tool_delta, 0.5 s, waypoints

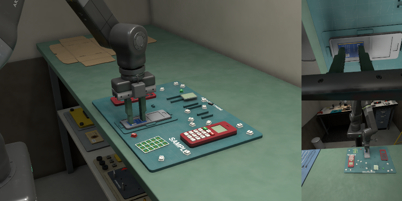R -70 480 975, 0 100 0, 91 0 42, 26. Base. Camera 507, -3 40 91, 100 6 0

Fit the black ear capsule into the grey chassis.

R500502491500500499492 B500500500
